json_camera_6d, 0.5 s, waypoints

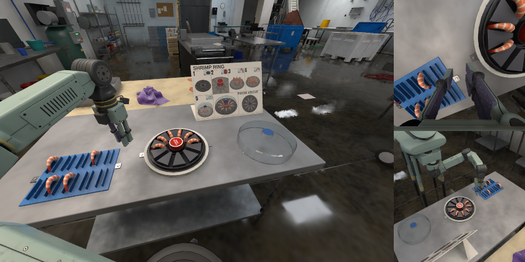R -286 29 542, 0 78 63, 96 18 -23, 27. Base. Camera 1313, 0 -78 -63
{"arm": {"position": [-0.286, 0.029, 0.542], "rotation": [0.293, -0.604, 0.742, 0.956, 0.182, -0.229], "gripper": 0.027}, "base": [0.000, 0.000, 0.000]}

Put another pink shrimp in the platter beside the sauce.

{"arm": {"position": [-0.408, 0.051, 0.530], "rotation": [-0.182, -0.619, 0.764, 0.983, -0.114, 0.142], "gripper": 0.027}, "base": [0.000, 0.000, 0.000]}
